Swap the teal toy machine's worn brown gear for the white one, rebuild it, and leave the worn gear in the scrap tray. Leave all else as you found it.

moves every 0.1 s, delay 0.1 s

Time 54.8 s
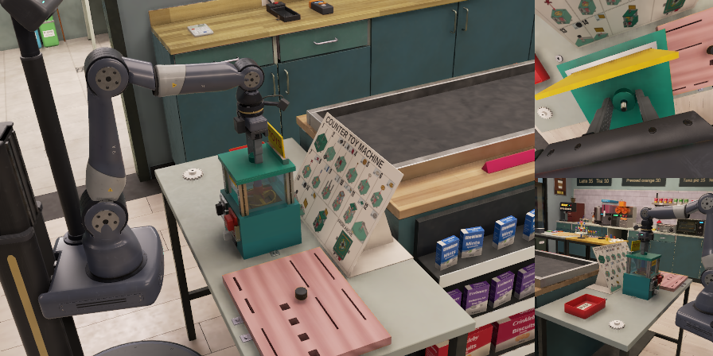C530 R479692613500600499536499407036e401616589

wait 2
R499499500
R499494500
R500485499
R500471499
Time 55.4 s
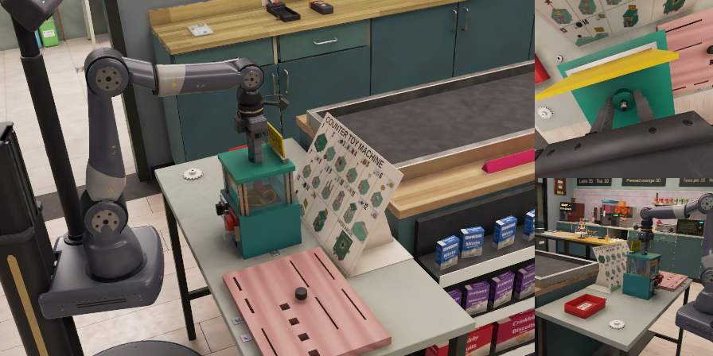C530 R479690613499600499536499407035e400616589

R499459499
R497451502501501499500
R495449506500502499500
R488455514500505500500
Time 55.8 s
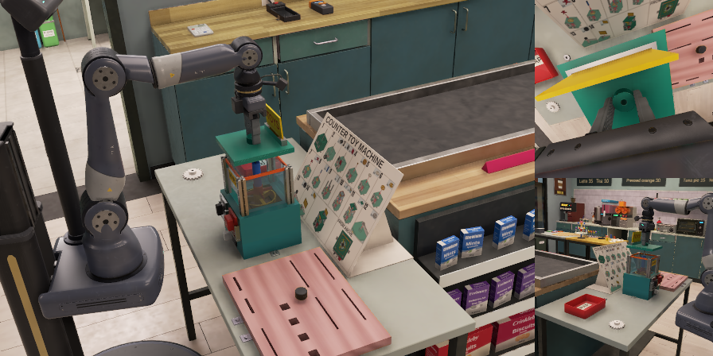C530 R478672614500600499535499406035e398616589

R481465524500509500500
R474478533500512500500
R469493538501513500500
R468508539501514500500
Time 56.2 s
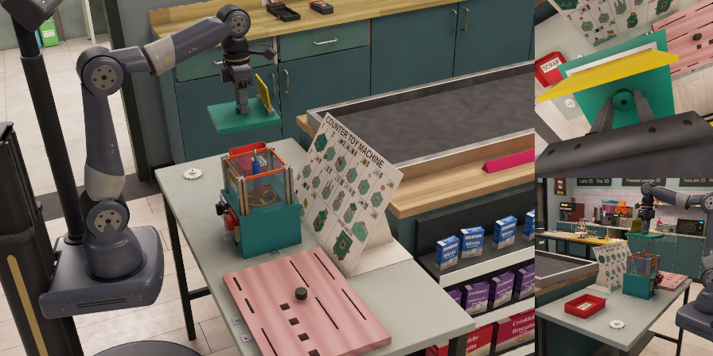C530 R470660626500600499520498402035e395615590

R470519538501515500500
R473528535501515500500
R475534531501514500500
R478540527500514500500
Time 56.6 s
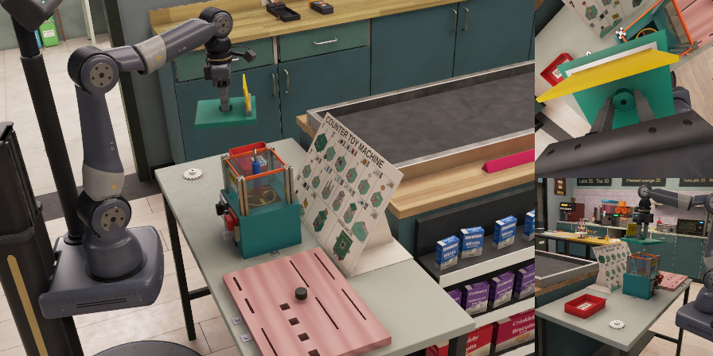C530 R458669643501600499498499400035e392615591

R481543524500514500500
R483546521501515500500
R485548517501515500500
R488549514501514500500
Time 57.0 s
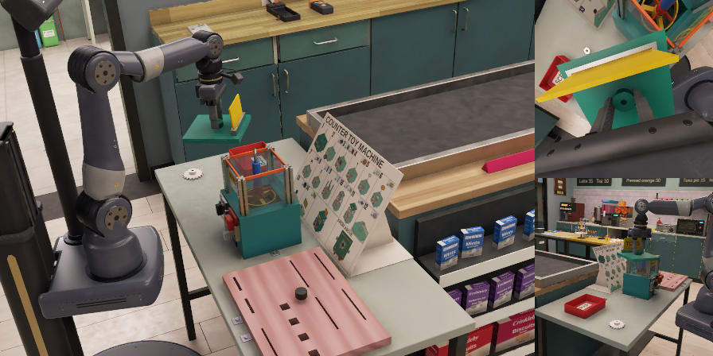C530 R450689654501600499476499403035e393615595

R490551513501514500500
R492550510500514500500
R492552508500515500500
R494552506501515500500
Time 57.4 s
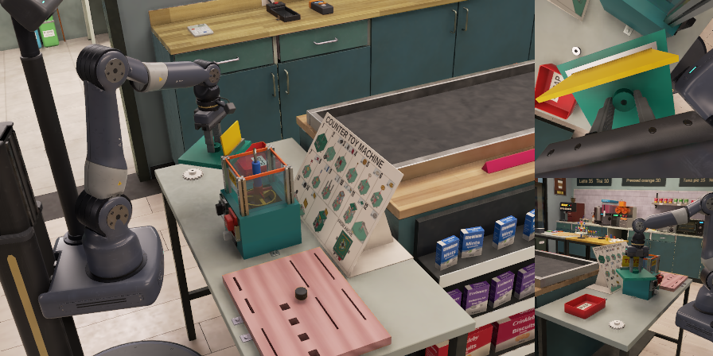C530 R446711660501600499456499410035e398617602

R495553505501514500500
R497551503500511500500
R498550501500508500500
R499543500500505500500
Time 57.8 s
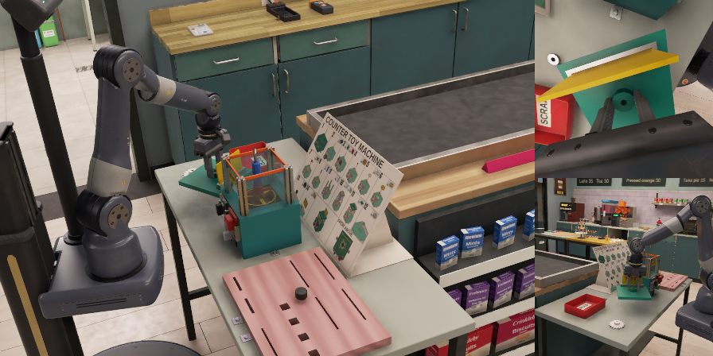C530 R445735662501600499440499420035e406622613

R499535500
R499522499
R500512499
R500505499
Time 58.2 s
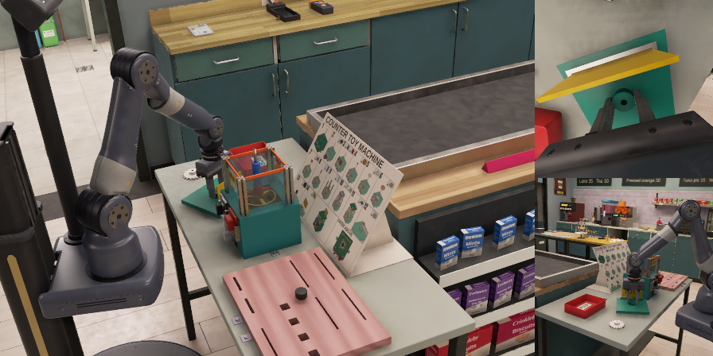C530 R444748662500600499438499422035e410626619

hold
hold
R500500499
R500500499500500500517
hold
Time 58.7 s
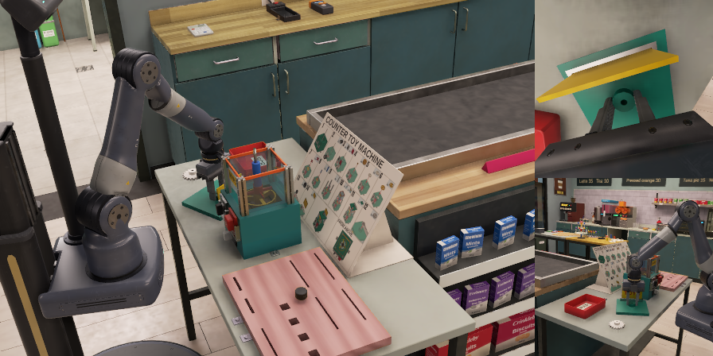C530 R444749662500600499438499422040e410626619

hold
hold
R499498499
R499493499
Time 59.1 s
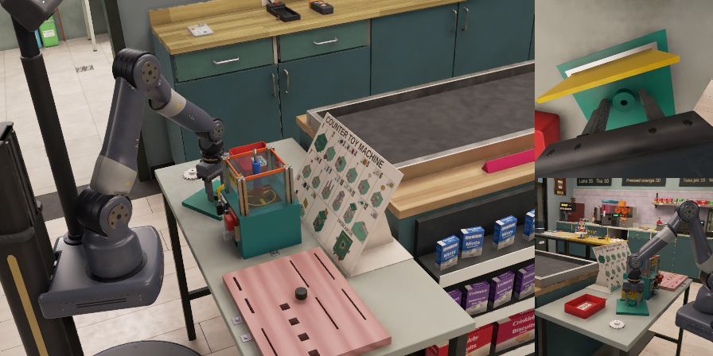C530 R444749662500600499438499422052e410626619

R500486498
R500474497
R499463494500499500470
R497455486500495500500
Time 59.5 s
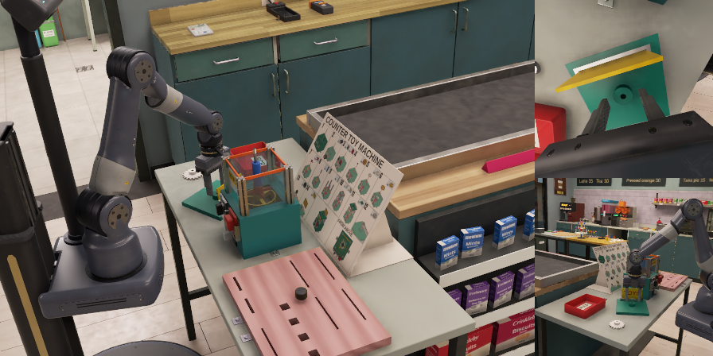C530 R444739661501600499438499422051e406622613

R496454478500491500500
R497456471500488500500
R499458467500486500500
R501461464500485500500
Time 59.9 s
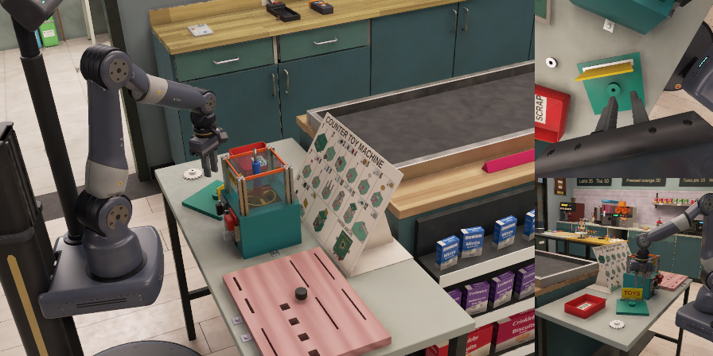C530 R443719650501600499452500412022e394616597

R503462463500484500500
R506463462499484500500
R510464461499484500500
R514467462499485500500
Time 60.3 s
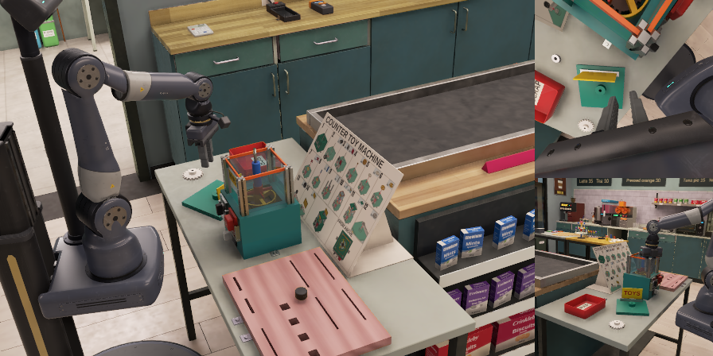C530 R444703633501600500475500403022e383614584

R517467462499484500500
R522468462499484500500
R526471464499485500500
R531473465499484500500
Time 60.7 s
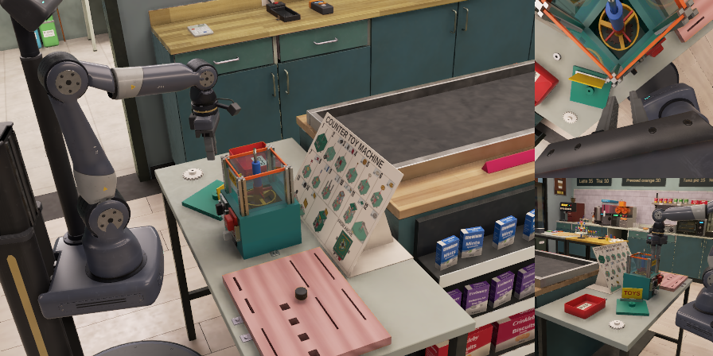C530 R452690617501600500497500400022e378614581

R536476467500484500500
R541482471500484500500
R545488473499484500500
R546497478499486500500
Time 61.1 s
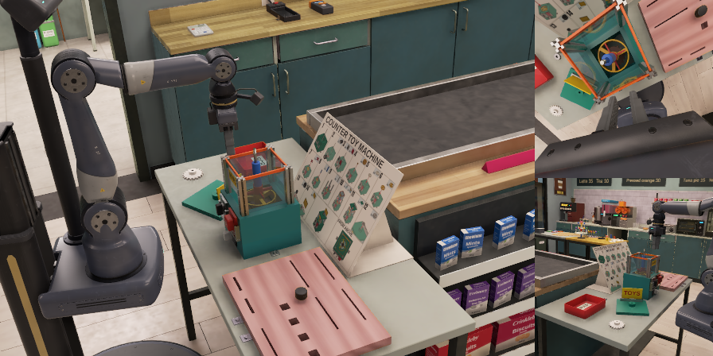C530 R469681604500600500522500402022e387614585

R545506483499488500500
R538518489499491500500
R525528494500495499500
R512533498500497499500
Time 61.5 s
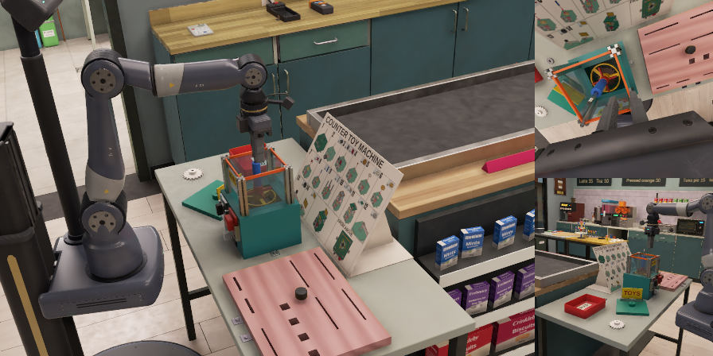C530 R484688598499600500535500406022e402616586

R503532499
R500524500
R499516500
R499507500
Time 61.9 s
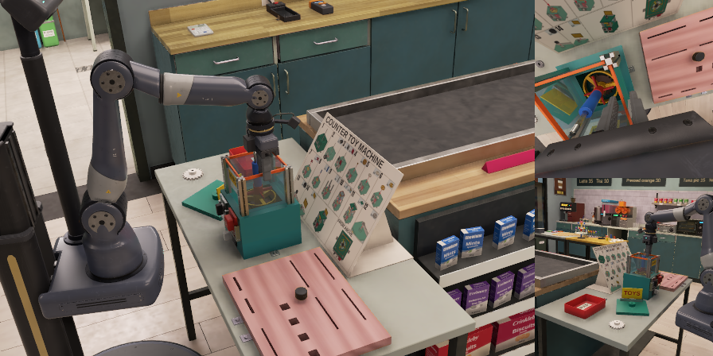C530 R485699598499600499536500407022e405617587

R500502499
hold
hold
R499499500
R499499500500501500478
